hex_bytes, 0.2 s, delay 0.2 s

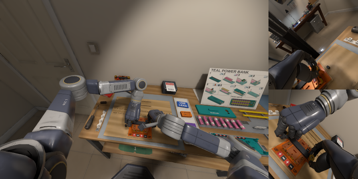R 104 517 248, 0 100 0, -13 0 99, 16, tips 13 31 124, 25 61 125, 7 62 125, -10 43 56, -22 42 51. L -24 518 265, 0 100 0, 32 0 95, 16, tips 17 -31 125, 24 -60 125, 6 -62 125, -10 -43 56, -22 -42 51. Base. Camera 1462, 0 69 72, 100 0 0

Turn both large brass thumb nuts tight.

8058057F68017EF985FD68077F080E80080080080080080080080080080080080080D8077FA80A81598FFEC7FB7EF7FE80080080080180C7FE800800800800800800800800800
